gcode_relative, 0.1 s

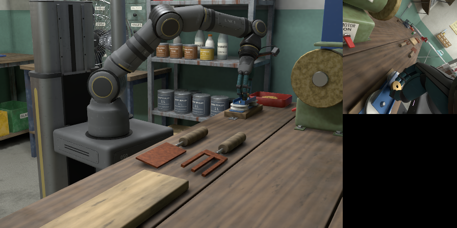R 379 293 66, 0 0 -100, 23 -97 0, 22, tips 13 21 105, 18 56 105, 3 56 106. Base. Camera 1025 -797 312, -64 73 -25, 75 66 0

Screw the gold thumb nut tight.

G91 G1 X0.1 Y0.4 Z0.2 A0.0 B0.0 C10.1 S24.2
M100 (middle) 0.0 1.1 0.2
